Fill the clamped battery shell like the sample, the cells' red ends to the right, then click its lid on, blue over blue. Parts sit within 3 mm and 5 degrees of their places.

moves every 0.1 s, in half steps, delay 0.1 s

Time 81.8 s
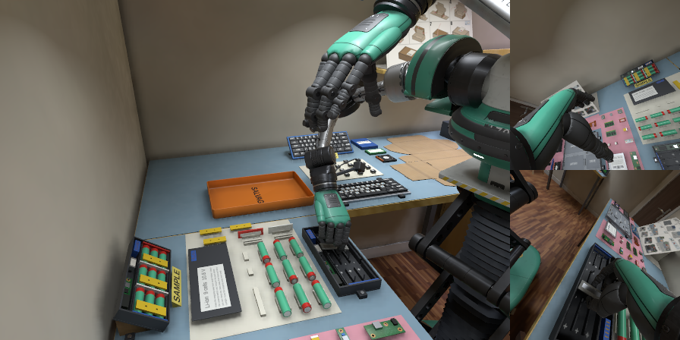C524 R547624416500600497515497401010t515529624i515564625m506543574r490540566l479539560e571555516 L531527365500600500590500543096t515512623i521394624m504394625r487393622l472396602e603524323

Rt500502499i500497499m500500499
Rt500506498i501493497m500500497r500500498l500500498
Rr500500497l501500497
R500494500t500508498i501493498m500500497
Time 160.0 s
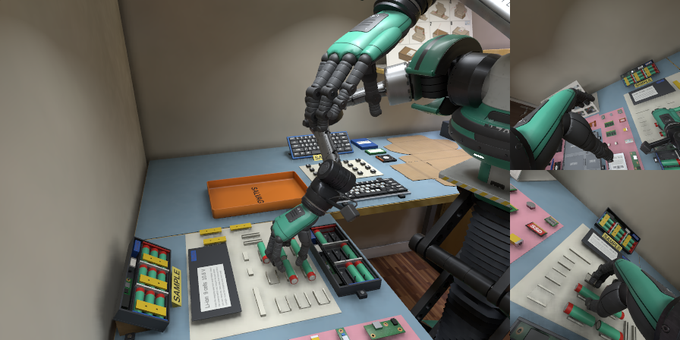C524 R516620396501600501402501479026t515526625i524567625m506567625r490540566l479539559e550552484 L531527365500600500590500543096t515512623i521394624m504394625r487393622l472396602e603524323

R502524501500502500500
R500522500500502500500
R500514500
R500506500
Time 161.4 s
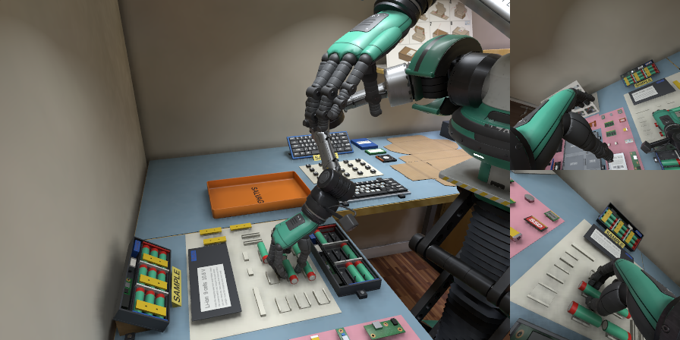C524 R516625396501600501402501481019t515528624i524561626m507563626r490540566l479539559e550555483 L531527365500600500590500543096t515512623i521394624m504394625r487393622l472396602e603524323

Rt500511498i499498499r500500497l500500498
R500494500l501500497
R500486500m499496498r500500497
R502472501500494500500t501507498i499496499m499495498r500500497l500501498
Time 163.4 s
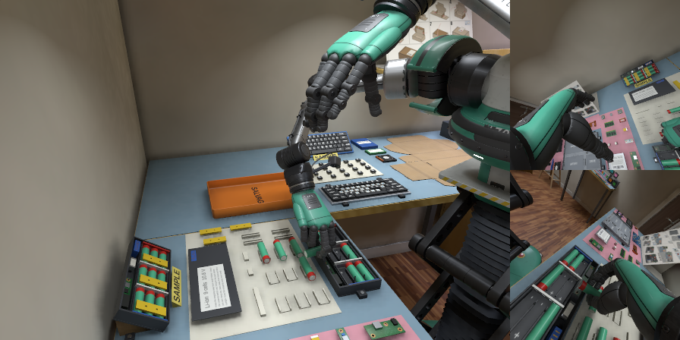C524 R535616404505600499537497407013t515533624i524561625m507561625r490542556l478541551e553544498 L531527365500600500590500543096t515512623i521394624m504394625r487393622l472396602e603524323

R527500514491420487500e482516447
R528498512491420487500e481514438
R528500512494420486500e481516430
R526500510496420484500e482514421
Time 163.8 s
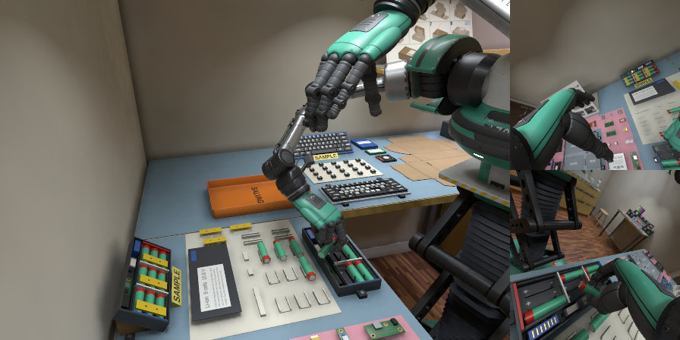C524 R541615406514599497580486441013t515533624i524561625m507561625r490542556l478541551e550547489 L531527365500600500590500543096t515512623i521394624m504394625r487393622l472396602e603524323

R526500510500420485500e483512416
R526502510502422486500e489510417
R525508507503430488500e494510423
R519512506505446491500
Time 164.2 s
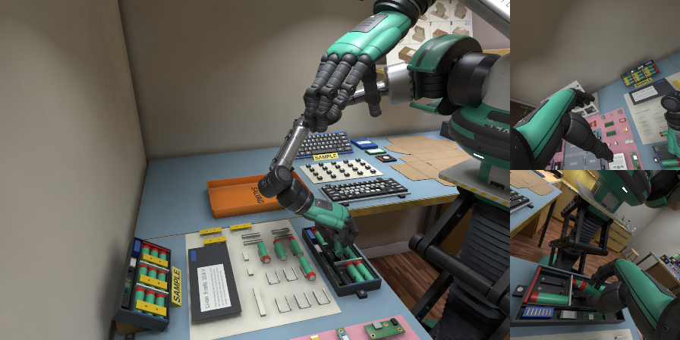C524 R546615409525597505597476491013t515533624i524561625m507561625r490542556l478541551e547550474 L531527365500600500590500543096t515512623i521394624m504394625r487393622l472396602e603524323

R512512503504468495500
R503508503502486499500
R501504502
R502500501502498501500
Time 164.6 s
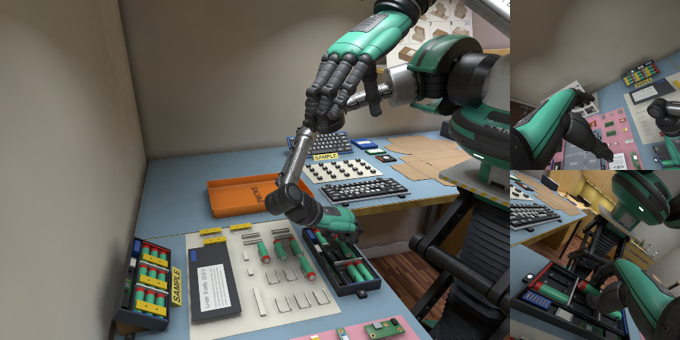C524 R549618410527595513594471516013t515533624i524561625m507561625r490542556l478541551e546552465 L531527365500600500590500543096t515512623i521394624m504394625r487393622l472396602e603524323

hold
hold
hold
hold
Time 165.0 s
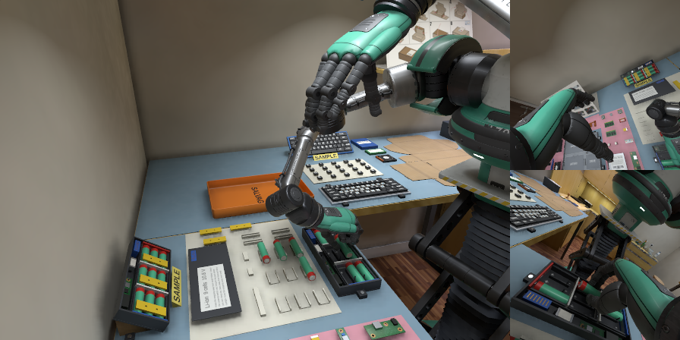C524 R549618410527595514594471517013t515533624i524561625m507561625r490542556l478541551e546552465 L531527365500600500590500543096t515512623i521394624m504394625r487393622l472396602e603524323

hold
R498500501498500499500
R498502501496500499500
R498504501496498499500
R498504501
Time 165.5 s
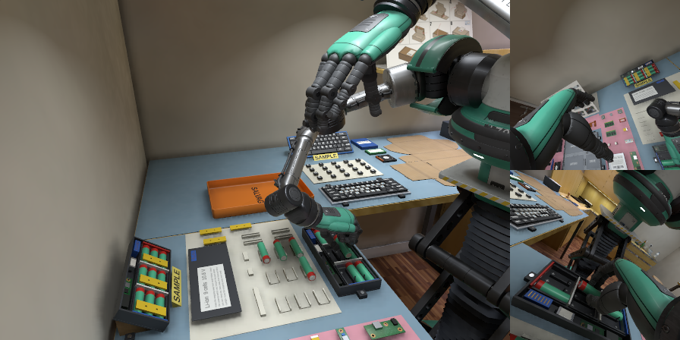C524 R549618410527595513594471517013t515533624i524561625m507561625r490542556l478541551e546552465 L531527365500600500590500543096t515512623i521394624m504394625r487393622l472396602e603524323

R498506499498498499500
R500508500498500499500
R501510498496500499500
R500510500492500500500
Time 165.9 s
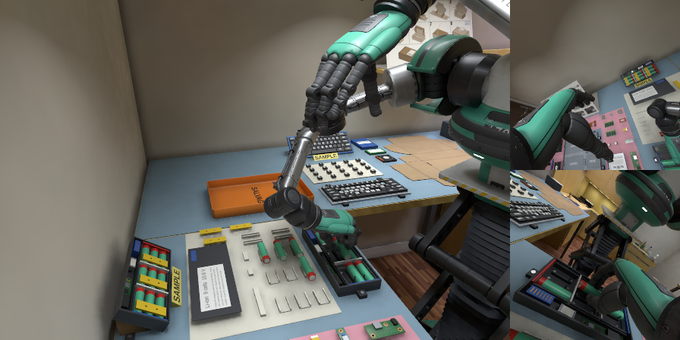C524 R548620410528595511594471519013t515533624i524561625m507561625r490542556l478541551e547553465 L531527365500600500590500543096t515512623i521394624m504394625r487393622l472396602e603524323

R499510502490500499500
R501508504490500497500
R501506502492500498500
hold
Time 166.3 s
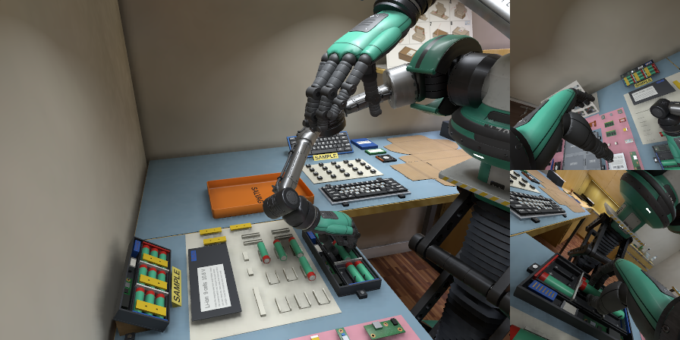C524 R548622410529596506593471520013t515533624i524561625m507561625r490542556l478541551e547554466 L531527365500600500590500543096t515512623i521394624m504394625r487393622l472396602e603524323

hold
hold
R500498500t500508498i500497500m499496499
R500496500t500501500i500499500m500499500
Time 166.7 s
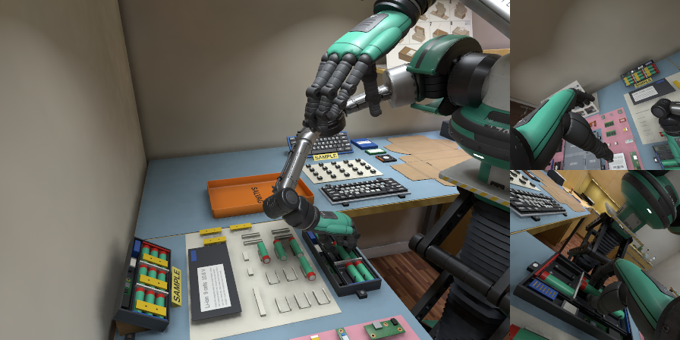C524 R548622410529596505593471521013t515533624i524561625m507561625r490542556l478541551e547554467 L531527365500600500590500543096t515512623i521394624m504394625r487393622l472396602e603524323

R500488500t500499500i500501500m500501500
R500478500t500499500i500502500m500501500
R498464501500504500500t500498500i500503500m500502500
R493456502499512502500t500498500i500503500m500503500
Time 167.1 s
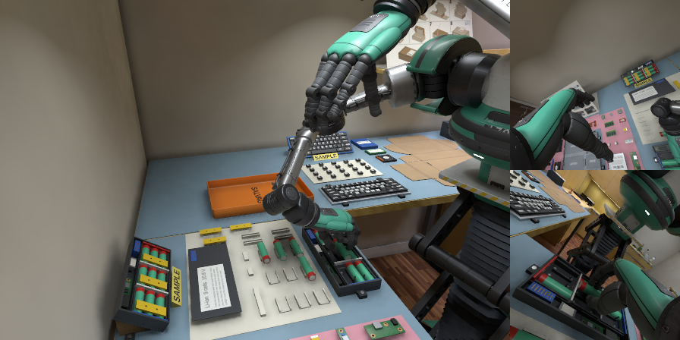C524 R548619410529596504594471521017t515531625i524563625m507562625r490542556l478541551e547553467 L531527365500600500590500543096t515512623i521394624m504394625r487393622l472396602e603524323

R484468504498532506500t500495500i500503500m500504500r500499504l501498502e498478543
R475486505500550508500l501498506e501482559
R469498507501566511500t500498500m500502500r500497504e508488571
R465502506502574513500i500501500r500499505l500500503e516492580
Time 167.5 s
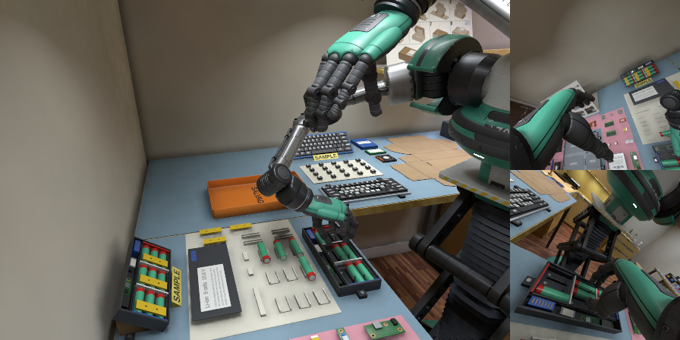C524 R544614410524597498597475496025t515526625i524566625m507566626r490541560l479539555e547549475 L531527365500600500590500543096t515512623i521394624m504394625r487393622l472396602e603524323

R463500506502578513500r500500505l500500502e520488581
R463502504504578514500l500500502e523486578
R464502502507580512500r500500502e523484569
R464502502509580511500l500500502e525482564
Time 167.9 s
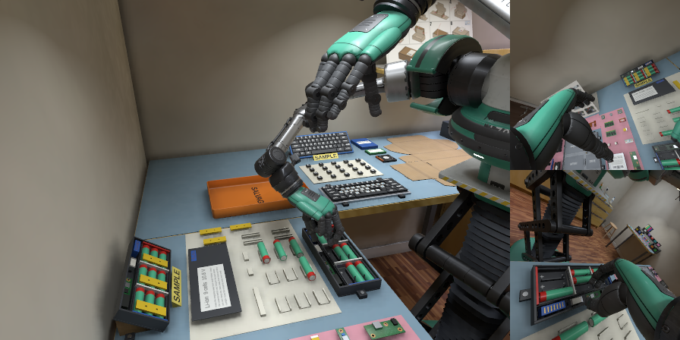C524 R536614411511599491583486446025t515526625i524567625m507567626r490540565l478539558e550547491 L531527365500600500590500543096t515512623i521394624m504394625r487393622l472396602e603524323

R464502502510578509500e523482555
R462502501510578509500e520482546
R463502499510578507500l501500500e516480536
R461500499510580503500
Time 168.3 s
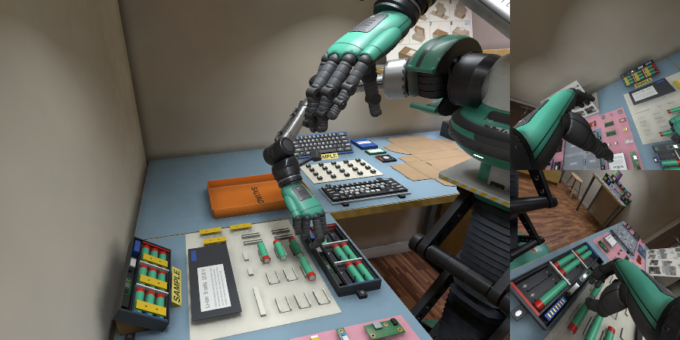C524 R527615412500600497536497407025t515526625i524567625m507567626r490540566l478539560e556543503 L531527365500600500590500543096t515512623i521394624m504394625r487393622l472396602e603524323

R460502501506580502500
R460502503504580501500
R462502503502580501500
R460500503500580500500
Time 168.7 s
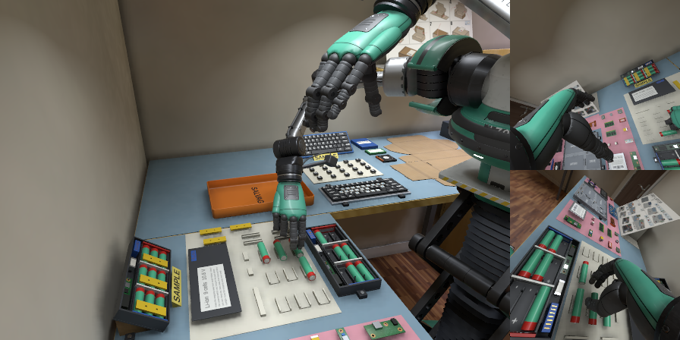C524 R520616412499600500487500401025t515526625i524567625m507567626r490540566l479539559e557540506 L531527365500600500590500543096t515512623i521394624m504394625r487393622l472396602e603524323

R460502503500580500500
R460502503500580500500
R460504501500582500500
R458502502500582500500e485514473
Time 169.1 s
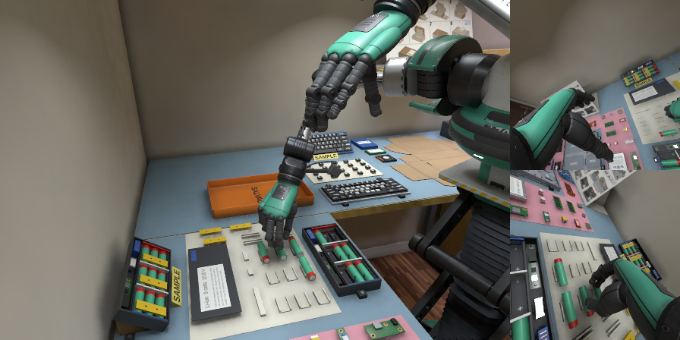C524 R512616413500600501437500422025t515526625i524567625m507567626r490540566l479539559e557540507 L531527365500600500590500543096t515512623i521394624m504394625r487393622l472396602e603524323

R458504502500580500500e481514465
R457506504502576501500
R468512503502562499500
R479516502502544499500
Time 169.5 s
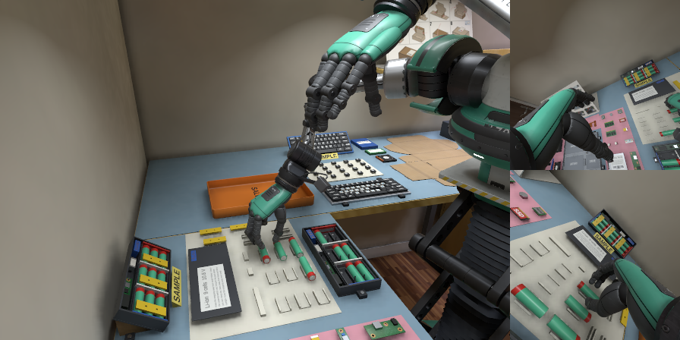C524 R504617413500600500406500465025t515526625i524567625m507567626r490540566l479539559e554544501 L531527365500600500590500543096t515512623i521394624m504394625r487393622l472396602e603524323

R489514501500524500500
R498512501
hold
hold
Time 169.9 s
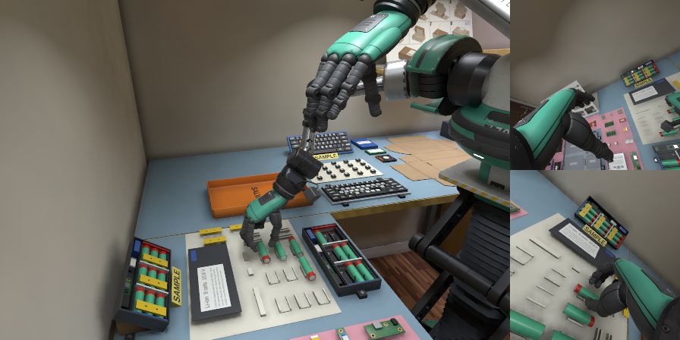C524 R502620414501600500402501480025t515526625i524567625m507567626r490540566l479539559e553546496 L531527365500600500590500543096t515512623i521394624m504394625r487393622l472396602e603524323

hold
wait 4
R500504500
R500510500
R500518500502502499500
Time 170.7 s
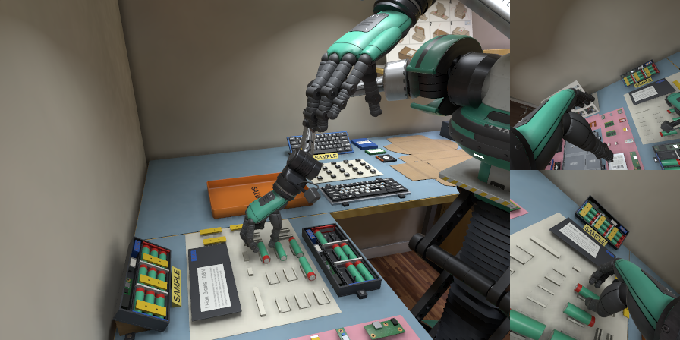C524 R502620414501600501402501480025t515526625i524567625m507567626r490540566l479539559e553547496 L531527365500600500590500543096t515512623i521394624m504394625r487393622l472396602e603524323

R501524498
R501522498
R502516501
hold
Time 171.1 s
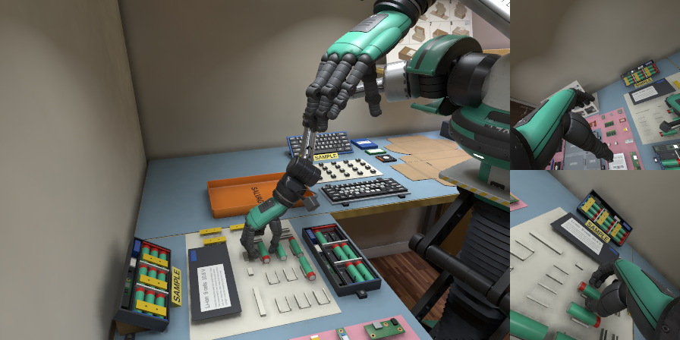C524 R501624413501600502402501480025t515526625i524567625m507567626r490540566l479539559e552548495 L531527365500600500590500543096t515512623i521394624m504394625r487393622l472396602e603524323

hold
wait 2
Rt500504500i500497500m500497500
Rt500506500i500495500m500494500
Rt500504500i500495500
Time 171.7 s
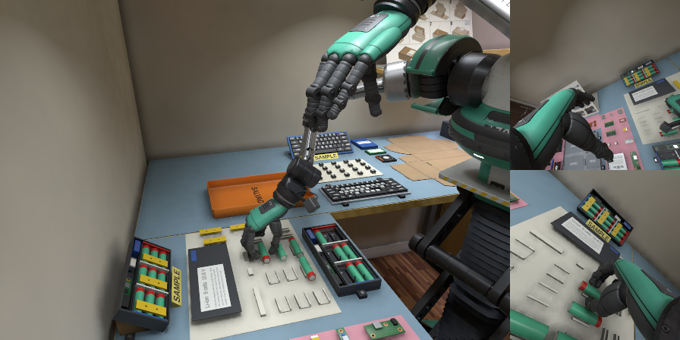C524 R502625413501600502402501480024t515527625i524567625m507566626r490540566l479539559e552549495 L531527365500600500590500543096t515512623i521394624m504394625r487393622l472396602e603524323

Rt500500499i500495500m500494500
Ri500494500m499500499
Rt501508498i499498499m499497498
R500500500t501512498i499498499m499496498r500500498l500500498
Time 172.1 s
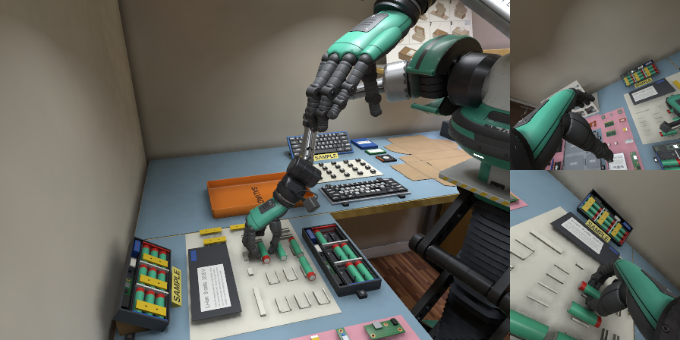C524 R502625413501600502402501480019t515528624i524561626m506562626r490540566l479539559e552549495 L531527365500600500590500543096t515512623i521394624m504394625r487393622l472396602e603524323

R502490501r500500497
R502478501500498500500t501508498i500497499r500500497l500500497
R505464497499490502500t500507498i499496498m500495498r500500497
R510456495498476501500t500508498i499495498m500494498r500500497l500500498
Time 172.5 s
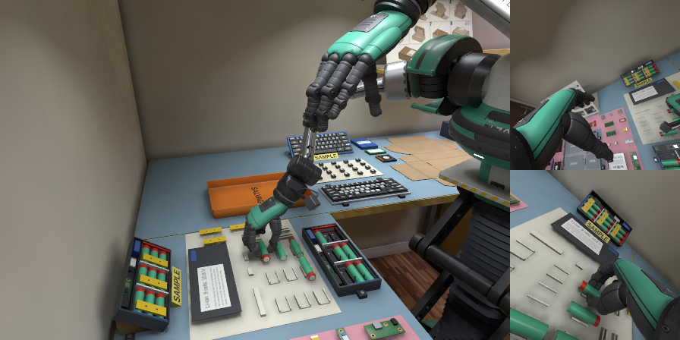C524 R502622413501600502402501479014t515532624i524562625m506562625r490540563l479539557e553547496 L531527365500600500590500543096t515512623i521394624m504394625r487393622l472396602e603524323

R524464490498456501500t501510498l501501498e509472532
R533480487498436501500t501511497i500495499m500494498r500501497l501501498e511472533
R540494485497424503500t501513496l500501498
R541498483495422503500i499494498m500493497r500501498l500500498
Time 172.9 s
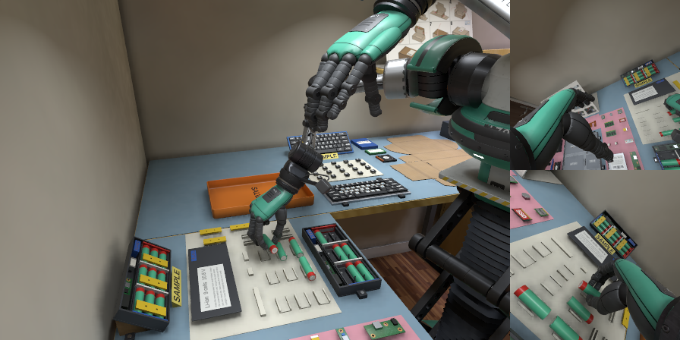C524 R507616411500600500415500447014t515532624i524561625m506561625r490540560l479540554e555542502 L531527365500600500590500543096t515512623i521394624m504394625r487393622l472396602e603524323

R541498483494420500500
R539498482494420500500r500501498l500501498
R539498482494422500500
R536498484494424498500
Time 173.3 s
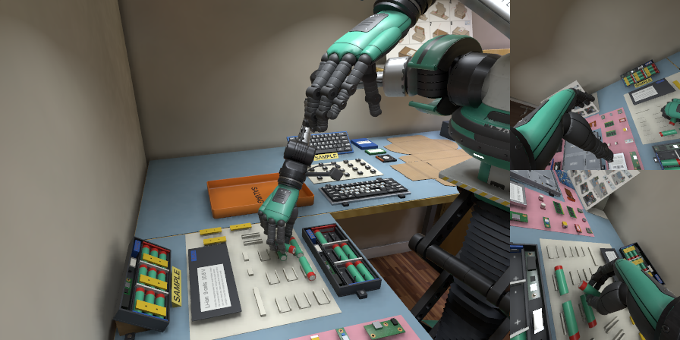C524 R514616408499600497449497414013t515532624i523561625m507561625r490541558l479541552e556540504 L531527365500600500590500543096t515512623i521394624m504394625r487393622l472396602e603524323

R536498484494424498500r499501499
R539498480494422498500
R541500481497420497500
R539498480497418497500
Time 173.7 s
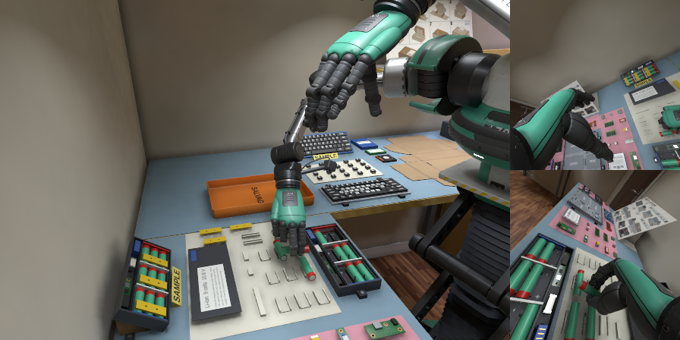C524 R522616404503600494500494400013t515532624i523561625m507561625r490542556l478542551e554542501 L531527365500600500590500543096t515512623i521394624m504394625r487393622l472396602e603524323

R539498480497418497500e477520439
R539498480497418495500e475514430
R540498478497418495500e475512422
R540498478499420496500e479514417
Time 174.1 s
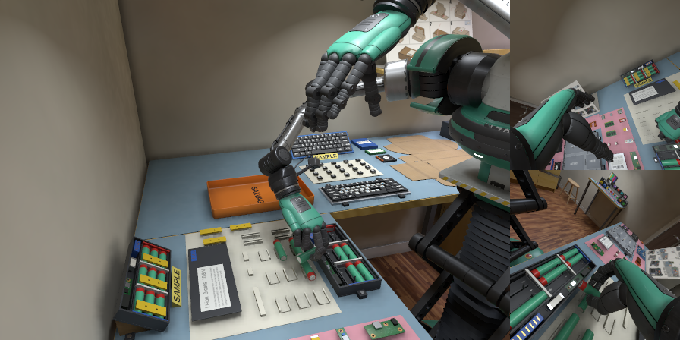C524 R530616400509599495554491416013t515532624i523561625m507561625r490542556l478542551e550546490 L531527365500600500590500543096t515512623i521394624m504394625r487393622l472396602e603524323

R540498478499420496500e483510411
R539498480501420496500e488506407
R541498481501420496500e492504402
R542498479503420497500e500502402
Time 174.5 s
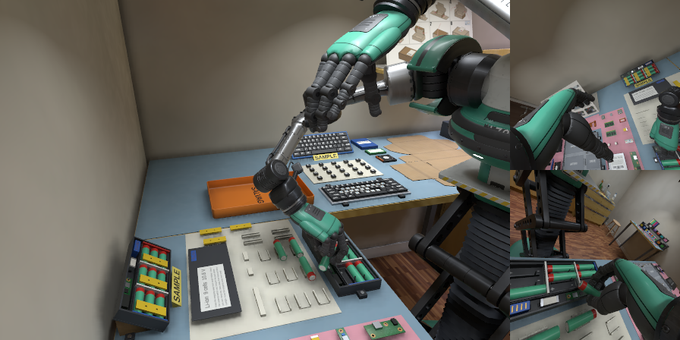C524 R538616396514599500590487458013t515532624i523561625m507561625r490542556l478542551e546549472 L531527365500600500590500543096t515512623i521394624m504394625r487393622l472396602e603524323

R539504480503426497500e505502407
R534508483503436497500e509504419
R522512490503456497500t500513496i500495499r500501499e510504445
R512510495502476499500
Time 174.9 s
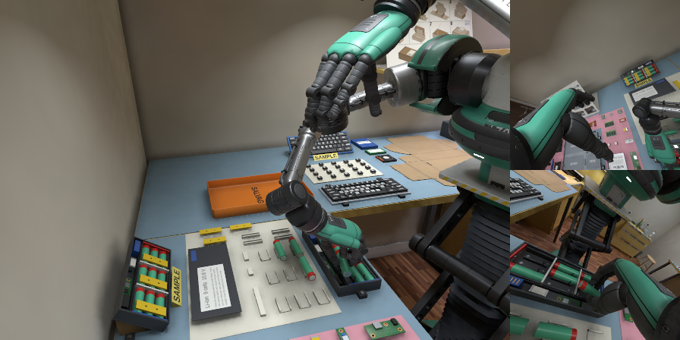C524 R546616392514599508599485508013t515532624i523561625m507561625r490542556l478542551e546549454 L531527365500600500590500543096t515512623i521394624m504394625r487393622l472396602e603524323

R504506499
R502502501499498502500
R500500500
hold
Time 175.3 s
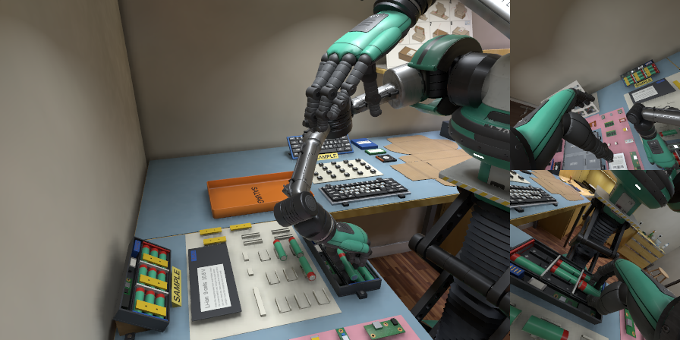C524 R547618392514598511597484518013t515532624i524561625m507561625r490543556l478542551e547550450 L531527365500600500590500543096t515512623i521394624m504394625r487393622l472396602e603524323

hold
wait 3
R500502500498500499500
R500502500496498499500
R500504500496498499500
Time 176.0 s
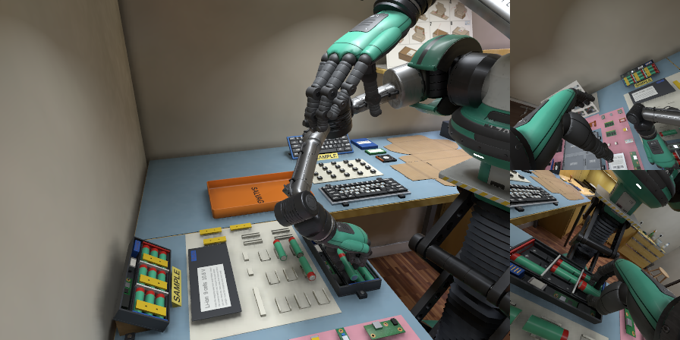C524 R547618392514599510597485518013t515532624i524561625m507561625r490543556l478542551e547550450 L531527365500600500590500543096t515512623i521394624m504394625r487393622l472396602e603524323

R500506500
R501508498498500499500
R501508498496500499500
R500508500492500498500
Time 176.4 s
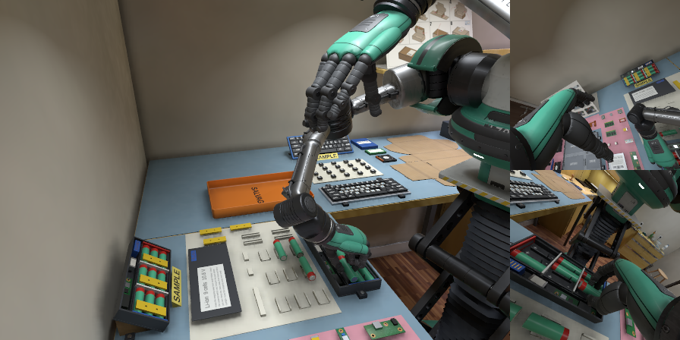C524 R547619391514599508597485520013t515532624i524561625m507561625r490543556l478542551e548551450 L531527365500600500590500543096t515512623i521394624m504394625r487393622l472396602e603524323

R499508504490500497500
R501506504490500497500t501513496m499492496
R501504502492500498500
hold
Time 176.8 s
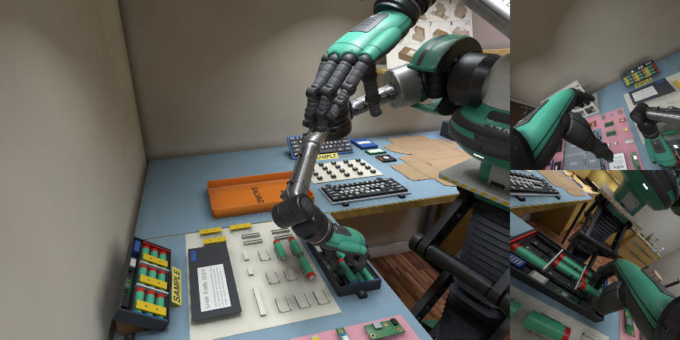C524 R547621392516599503597484520013t515532624i524561625m507561625r490543556l478542551e548552452 L531527365500600500590500543096t515512623i521394624m504394625r487393622l472396602e603524323

R500500500498500499500
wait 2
Rt501508498i499497499m500496498
R502498501t500501500i500499500m500499500
R500490500t500499500i500501500m500501500
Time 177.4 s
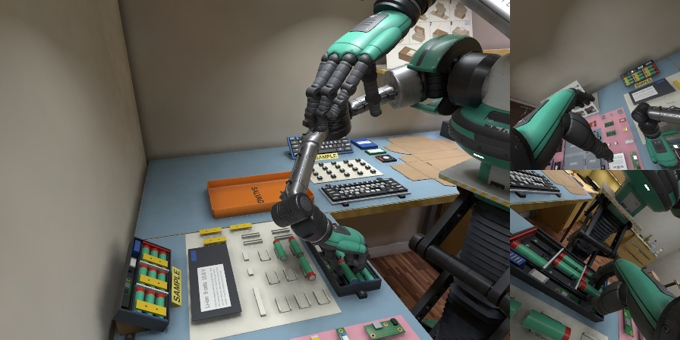C524 R547621392516599500596484521013t515532624i524561625m506561625r490543556l478542551e547552453 L531527365500600500590500543096t515512623i521394624m504394625r487393622l472396602e603524323

R500478500500502500500t500498500i500502500m500501500
R497462503500510500500t500498500i500502500m500502500
R491456508500522500500t500498500i500503500m500503500
R481468513499544502500t500496500i500504500m500505500r500499502l500499503e491482560
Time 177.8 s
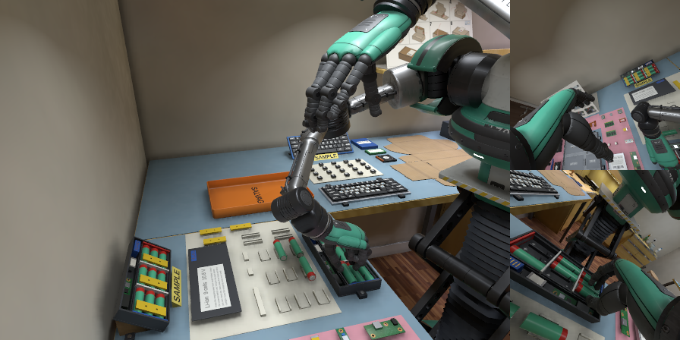C524 R547617392516599500597484518018t515530625i524563625m506562625r490543556l478542551e547551455 L531527365500600500590500543096t515512623i521394624m504394625r487393622l472396602e603524323

R476486518499562502500r500498506e493488579
R472498523501574502500r500499504l501498506
R472502525501578502500r500497504
R470502524501578502500r500498504l500500503
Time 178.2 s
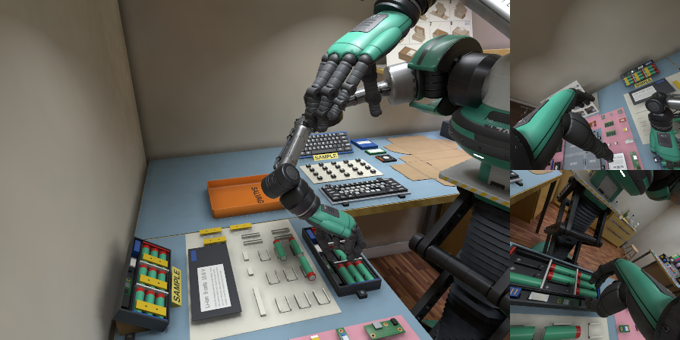C524 R542613395513599495597486480025t515526625i524567625m506567625r490541560l478540555e546548470 L531527365500600500590500543096t515512623i521394624m504394625r487393622l472396602e603525323

R470502522501578504500l500500502e519488591
R472502523503578503500l500500502e522484586
R472500523503580503500r500501502e524480580
R472504523504580501500
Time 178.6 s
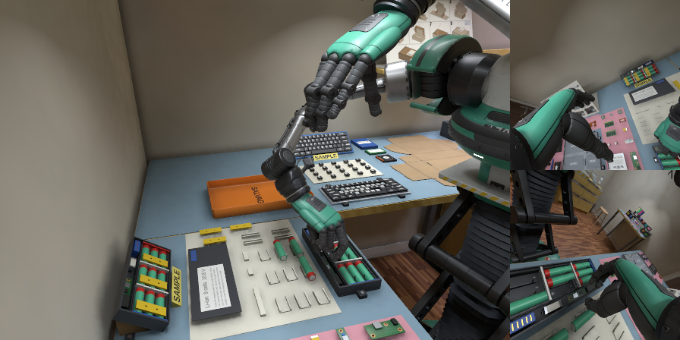C524 R536614399507599491572489432026t515526625i524567625m506567625r490539564l478539559e549547488 L531527365500600500590500543096t515512623i521394624m504394625r487393622l472396602e603524323

R471502521501578502500
R471502521504578501500
R471502521504578501500
R471502521504578499500
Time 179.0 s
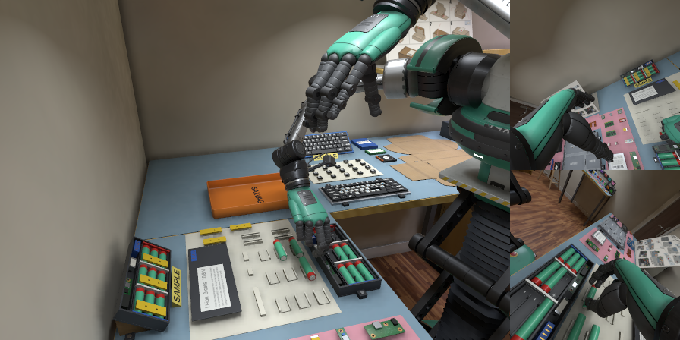C524 R530615404501600492526492404026t515526625i524567625m506567625r490540566l478539559e555543502 L531527365500600500590500543096t515512623i521394624m504394625r487393622l472396602e603524323

R473502519504576499500
R471502519502576499500
R470502518502578499500
R469504520503580497500
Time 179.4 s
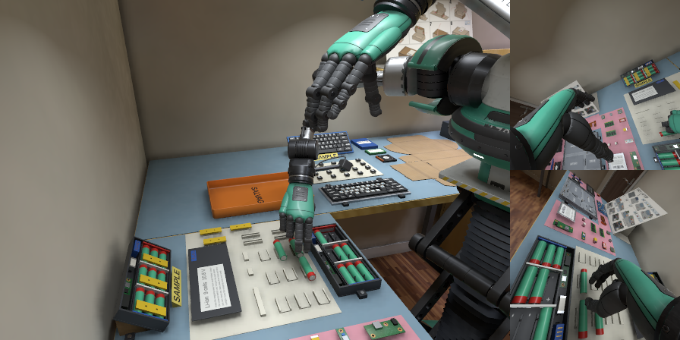C524 R523615409498600496467496406026t515526625i524567625m506567625r490540566l478539559e559540509 L531527365500600500590500543096t515512623i521394624m504394625r487393622l472396602e603524323

R467502519505582497500
R467502521505582497500
R467502519503580497500
R467506519503576497500
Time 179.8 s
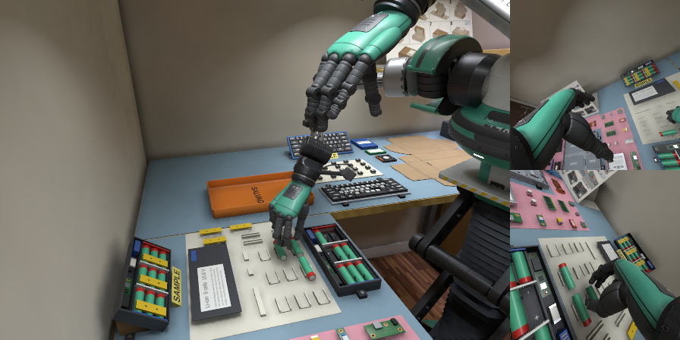C524 R518616413499600500426499433026t515526625i524567625m506567625r490540566l478539559e559543508 L531527365500600500590500543096t515512623i521394624m504394625r487393622l472396602e603524323

R471508519503570497500
R479514515502554499500
R487518509502534499500
R494516505
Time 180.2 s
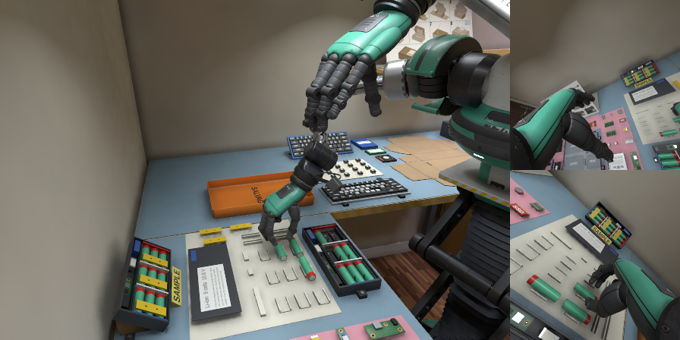C524 R513617416501600501404501473026t515526625i524567625m506567625r490540566l478539559e557547503 L531527365500600500590500543096t515512623i521394624m504394625r487393622l472396602e603524323

R499510502500504500500
hold
hold
R500500500
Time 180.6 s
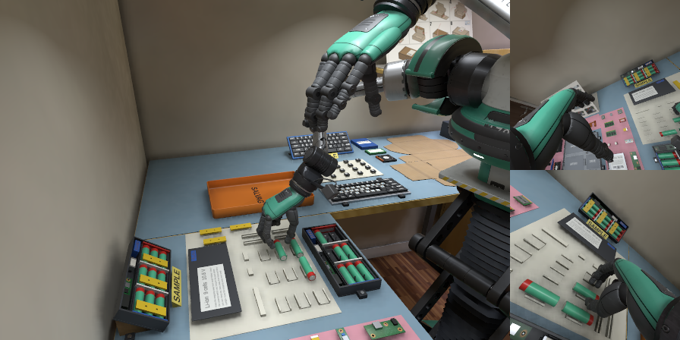C524 R512620417501600501402501480026t515526625i524567625m506567625r490540566l478539559e556548502 L531527365500600500590500543096t515512623i521394624m504394625r487393622l472396602e603524323

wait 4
R500502500
R500508500
R500518500502500501500
R500524500
